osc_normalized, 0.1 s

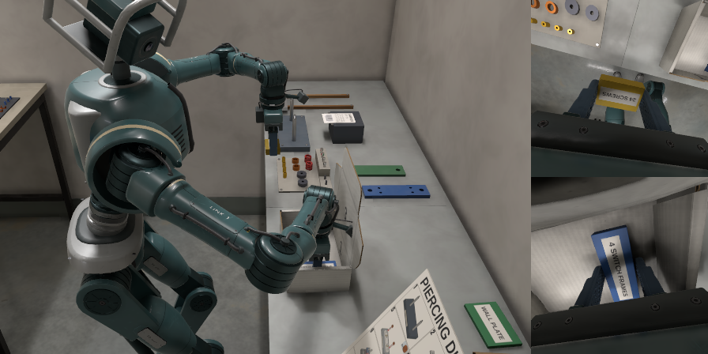R 434 -166 20, 0 0 -100, -13 -99 0, 47. L 386 138 207, 1 0 -100, -14 -99 0, 59. Base. Camera 150 -1048 889, 15 82 -55, 98 -18 0

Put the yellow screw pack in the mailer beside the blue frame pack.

[0.000, 0.000, 0.000, 0.000, 0.000, 0.000, 0.11, 0.000, 0.000, 0.000, 0.000, 0.000, 0.000, -0.03, 0.000, 0.000, 0.000]
